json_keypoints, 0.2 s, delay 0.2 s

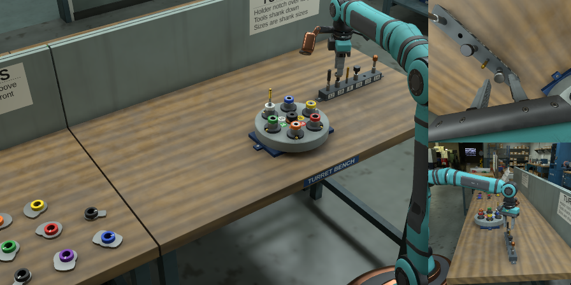R 725 -174 102, 0 0 -100, -87 50 0, 39. Base. Camera -675 1038 1102, 72 -37 -59, -47 -88 -3
{"arm": {"points": [724.9, -174.4, 222.0, 751.0, -189.2, 102.1, 699.5, -159.6, 102.0]}, "base": [0.0, 0.0, 0.000]}

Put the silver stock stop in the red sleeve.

{"arm": {"points": [724.1, -173.7, 201.9, 750.4, -188.6, 82.0, 698.9, -159.0, 81.7]}, "base": [-0.1, -0.2, 0.000]}
